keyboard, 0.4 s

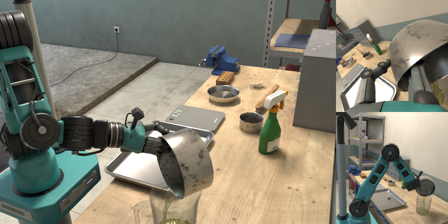R -10 442 701, 93 25 27, 18 32 -93, 0, tips 0 -8 120, 19 10 123, 0 5 121, -19 7 121. Camera 704, -2 47 88, 100 4 0

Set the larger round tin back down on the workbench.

> a5 r3 s4 i4 e2 l4 index 0 -2 0 middle 0 -1 -1
